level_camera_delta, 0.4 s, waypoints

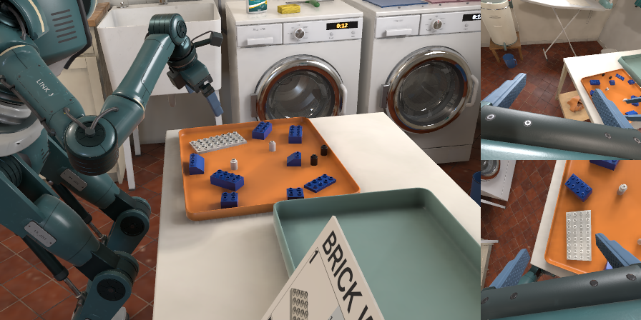R -104 388 1079, 25 87 41, 57 21 -80, 110. L -98 131 1437, 83 50 -26, -32 4 -95, 110. Base. Camera 510, -2 46 89, 100 5 0

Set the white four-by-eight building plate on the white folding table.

R531524500477522489500 L500500500 B500500500
